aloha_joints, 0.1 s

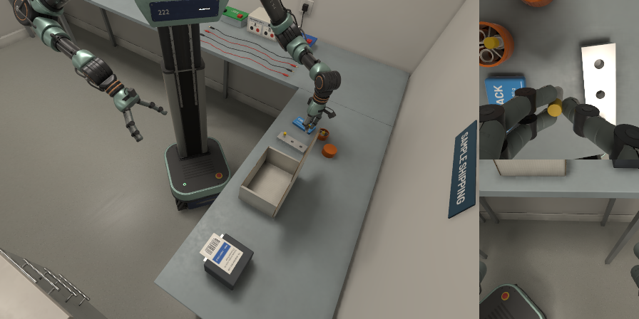R joints -46 50 137 47 -33 71, 329 -201 190, 53 53 -67, 71 -71 0, 126, tips 0 -75 146, 12 74 147, -12 74 147. L joints 1 37 93 37 -94 115, 423 439 100, 0 0 -100, 39 -92 0, 3, tips 0 10 146, 12 -10 147, -12 -9 147. Torso joints 881. Base. Camera 1029 -156 882, -53 25 -81, 33 94 7
[0.023, 0.650, 1.630, 0.649, -1.642, 2.011, 0.02, 0.000, 0.010, 0.146, 0.012, -0.010, 0.147, -0.012, -0.009, 0.147, -0.807, 0.878, 2.384, 0.817, -0.577, 1.239, 1.00, 0.000, -0.075, 0.146, 0.012, 0.074, 0.147, -0.012, 0.074, 0.147, 0.881, 0.000, 0.000, 0.000]

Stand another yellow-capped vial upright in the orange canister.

[0.013, 0.780, 1.513, 0.778, -1.542, 1.935, 0.00, 0.000, 0.007, 0.145, 0.012, -0.007, 0.147, -0.012, -0.008, 0.146, -0.808, 0.881, 2.383, 0.817, -0.574, 1.242, 1.00, 0.000, -0.075, 0.146, 0.012, 0.074, 0.147, -0.012, 0.074, 0.147, 0.881, 0.000, 0.000, 0.000]
